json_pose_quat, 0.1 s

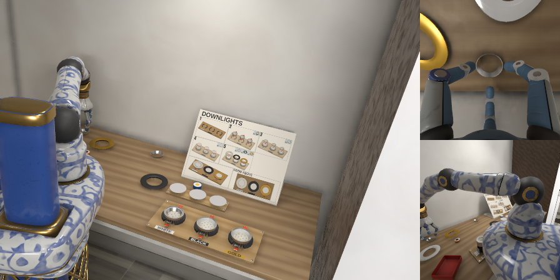R 675 158 39, 0 0 -100, 72 69 0, 60, tips 0 -38 147, 33 19 146, -33 19 147. Base. Camera -986 -443 899, 89 -1 -45, 5 -99 13
{"arm": {"position": [0.675, 0.158, 0.039], "rotation": [0.002, -0.391, -0.920, 0.001], "gripper": 0.060, "thumb": [0.000, -0.038, 0.147], "index": [0.033, 0.019, 0.146], "middle": [-0.033, 0.019, 0.147]}, "base": [0.000, 0.000, 0.000]}

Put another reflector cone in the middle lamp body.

{"arm": {"position": [0.675, 0.157, 0.038]}}
